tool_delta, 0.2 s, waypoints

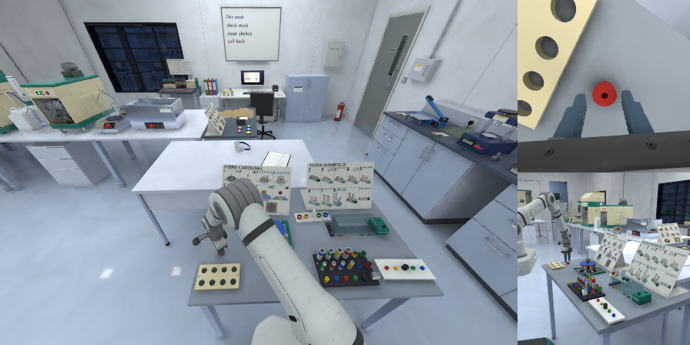R -192 817 453, 0 100 -1, -60 1 80, 41. Base. Camera 857, 0 60 80, 100 0 0

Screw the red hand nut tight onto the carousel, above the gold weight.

R499500503500500500500 B500500500
